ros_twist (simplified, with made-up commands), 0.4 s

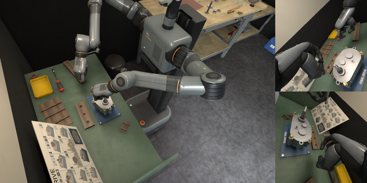R 556 -92 979, 0 0 -100, 65 76 0, 10, tips 18 28 108, 26 65 109, 6 44 75, -13 40 67. L 543 133 1057, 7 -8 -99, -85 51 -10, 2, tips 17 -32 107, 25 -56 110, 6 -44 67, -13 -41 60. Base. Camera 689 599 1807, -37 -44 -82, -85 52 10

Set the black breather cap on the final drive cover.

right_twist: {linear: {x: 0.000, y: 0.000, z: 0.000}, angular: {x: 0.00, y: 0.00, z: 0.00}}
right_gripper: {position: 0.010}
right_thumb: {thumb_x: 0.000, thumb_y: 0.000, thumb_z: 0.000}
right_index: {index_x: 0.000, index_y: 0.000, index_z: 0.000}
right_middle: {middle_x: 0.000, middle_y: 0.000, middle_z: 0.000}
right_ring: {ring_x: 0.000, ring_y: 0.000, ring_z: 0.000}
left_twist: {linear: {x: -0.106, y: -0.177, z: -0.050}, angular: {x: -0.02, y: -0.04, z: -0.30}}
left_gripper: {position: 0.000}
left_thumb: {thumb_x: 0.000, thumb_y: 0.000, thumb_z: 0.000}
left_index: {index_x: 0.000, index_y: 0.000, index_z: 0.000}
left_middle: {middle_x: 0.000, middle_y: 0.000, middle_z: 0.000}
left_ring: {ring_x: 0.000, ring_y: 0.000, ring_z: 0.000}
cmd_vel: {linear: {x: 0.000, y: 0.000}, angular: {z: 0.000}}
